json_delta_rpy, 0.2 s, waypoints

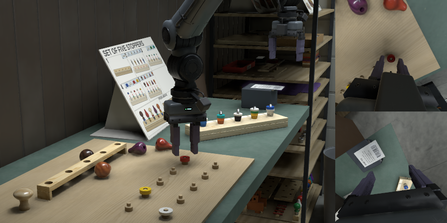R 359 -330 201, 0 0 -100, -96 27 0, 94. L 444 358 49, 0 0 -100, -74 -67 0, 38. Base. Camera -46 1482 439, 42 -88 -23, -90 -43 -1

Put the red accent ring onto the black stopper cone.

{"right": {"position": {"x": 0.1, "y": 0.0, "z": 0.1}}, "left": {"position": {"x": 0.4, "y": -0.9, "z": -16.0}, "rotation": {"roll": 0.0, "pitch": -0.1, "yaw": 0.0}}}
